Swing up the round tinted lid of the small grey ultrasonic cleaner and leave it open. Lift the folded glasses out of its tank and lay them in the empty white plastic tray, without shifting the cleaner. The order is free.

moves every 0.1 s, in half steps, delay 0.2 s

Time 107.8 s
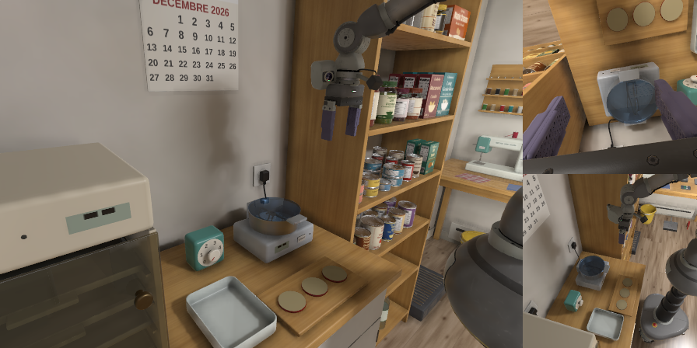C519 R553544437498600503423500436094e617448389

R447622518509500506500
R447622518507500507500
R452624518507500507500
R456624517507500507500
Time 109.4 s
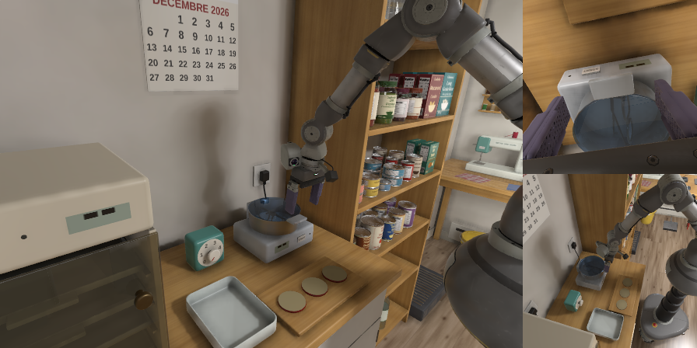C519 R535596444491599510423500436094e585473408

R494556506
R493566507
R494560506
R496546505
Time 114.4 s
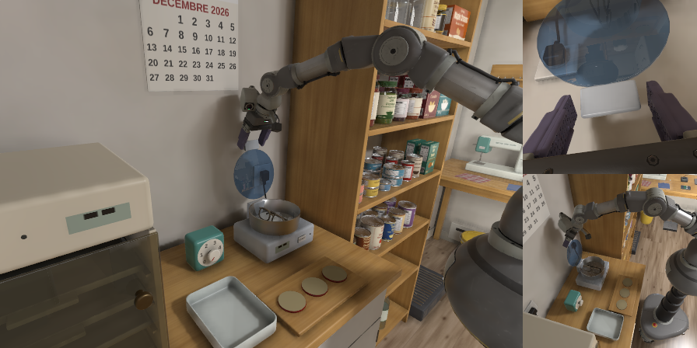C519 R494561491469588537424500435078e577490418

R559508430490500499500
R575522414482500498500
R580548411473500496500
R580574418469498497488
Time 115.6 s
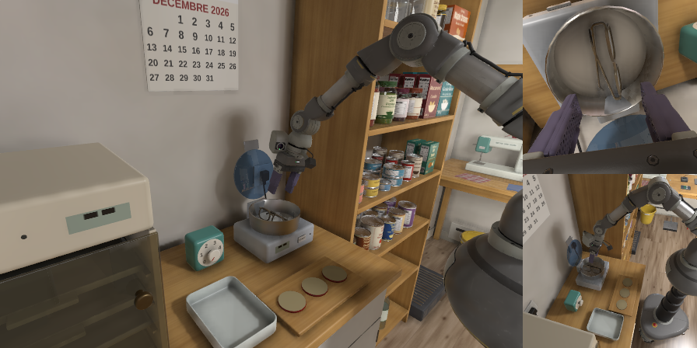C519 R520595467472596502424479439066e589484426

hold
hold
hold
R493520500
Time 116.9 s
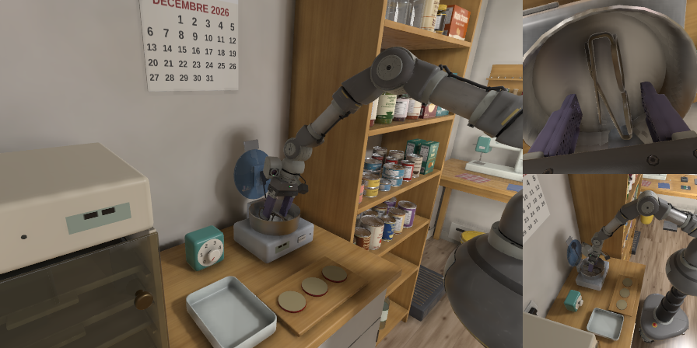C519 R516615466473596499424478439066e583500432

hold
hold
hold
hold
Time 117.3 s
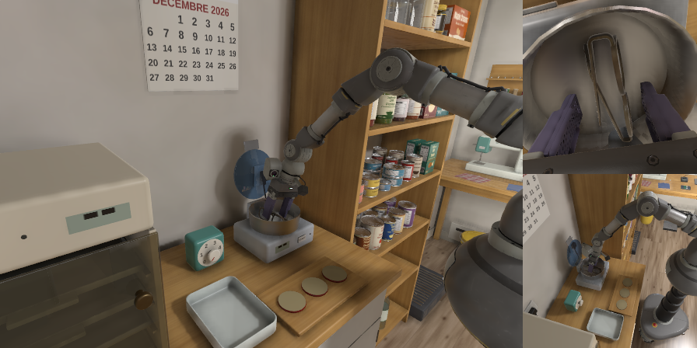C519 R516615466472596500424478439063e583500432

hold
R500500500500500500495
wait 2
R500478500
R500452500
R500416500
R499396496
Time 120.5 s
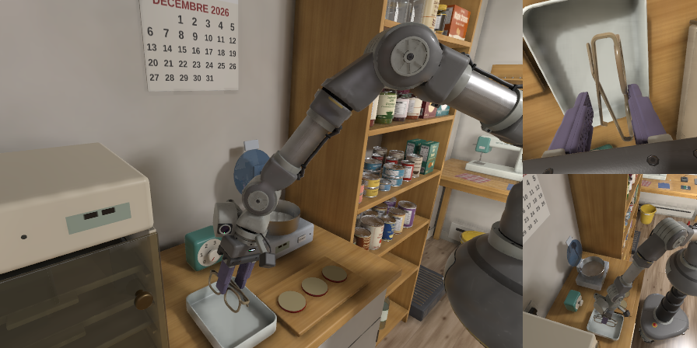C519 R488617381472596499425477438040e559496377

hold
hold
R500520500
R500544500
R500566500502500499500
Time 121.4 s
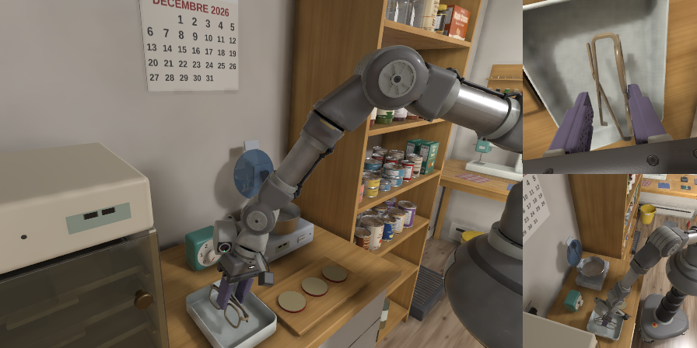C519 R488629382473596500424478438040e555504377

hold
hold
hold
R502500499500500500528
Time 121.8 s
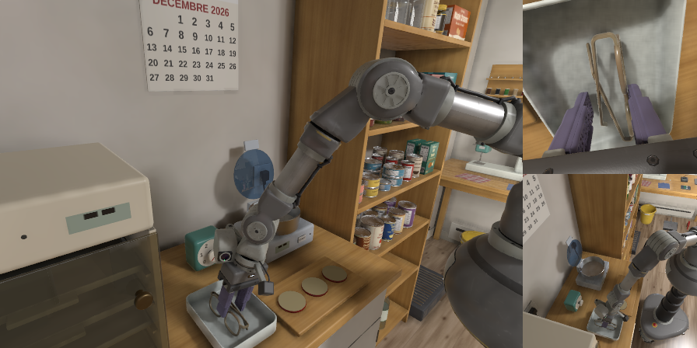C519 R487633382472596500425478438040e554508377

hold
hold
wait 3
R501496502
R507476500
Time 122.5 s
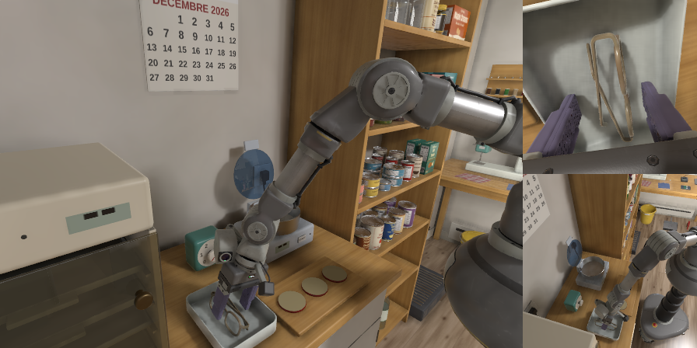C519 R488633382472596500425478438068e554508377

R514450500
R524418501
R532394501
R534380501
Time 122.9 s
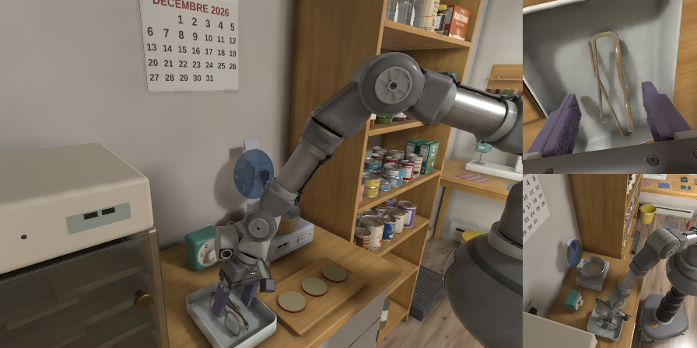C519 R488629382472596500425478438068e555505377

R536378500
R532394501
R526416499
R514450500
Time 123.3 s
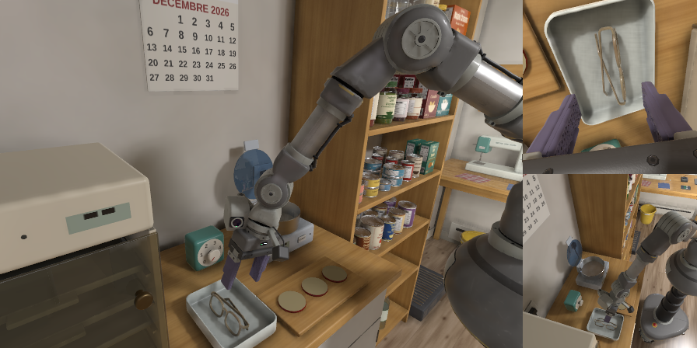C519 R494610382471596500425477438068e563487377

hold
hold
hold
hold
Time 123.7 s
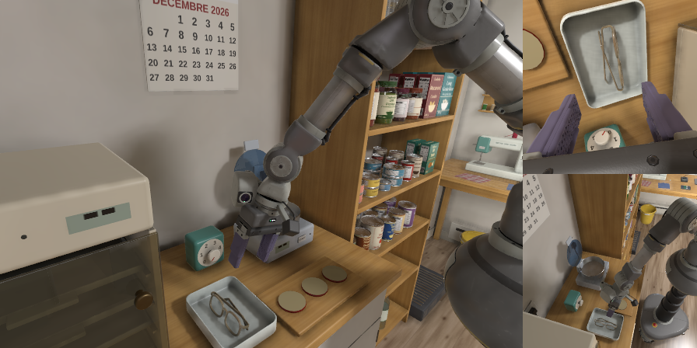C519 R497599382472596500425478438068e569479376

hold
hold
hold
hold
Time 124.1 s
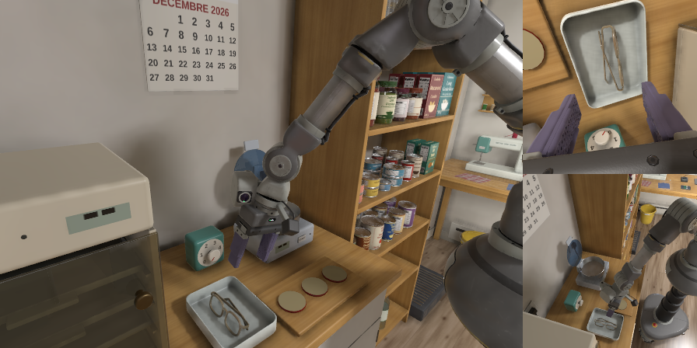C519 R497599382472596500425478438068e569479376

hold
hold
hold
hold
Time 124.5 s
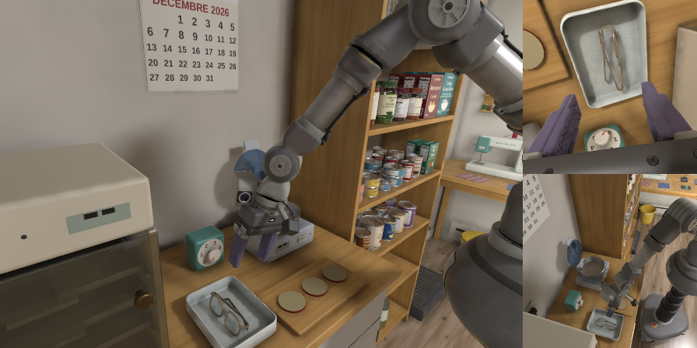C519 R497599382472596500425478438068e569479376

hold
hold
hold
hold
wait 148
done
